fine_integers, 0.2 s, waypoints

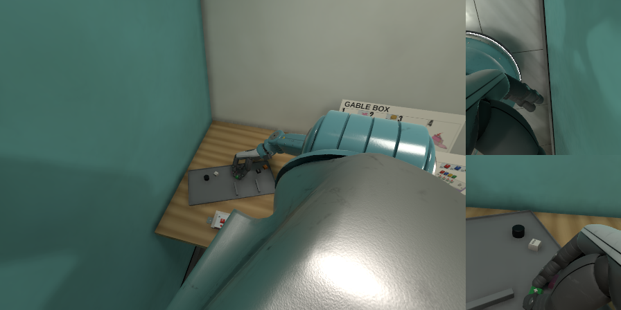R 321 -494 24, 2 57 -82, 100 -5 -1, 2, tips 16 33 124, 16 58 126, 6 43 71. L 220 240 -21, 80 -56 -24, 21 -11 97, 96, tips 15 12 123, 21 -106 124, 4 -106 125. Base. Head -58 48. Camera 77 -67 695, 36 -57 -74, -85 -53 0
32137,-49428,2411,-19282,-18274,-5940,241,1550,3335,12447,1625,5806,12571,631,4346,7088,22033,24044,-2138,16384,8799,6590,9600,1517,1195,12311,2119,-10563,12425,409,-10616,12530,0,0,0,-10116,8364

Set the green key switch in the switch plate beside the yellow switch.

31738,-48882,3576,-19795,-17890,-6092,51,1580,3818,12321,1691,5343,12425,630,4341,6870,22027,24048,-2139,16384,8799,6591,9600,1513,1193,12311,2122,-10561,12426,409,-10614,12531,0,1,0,-10089,8360
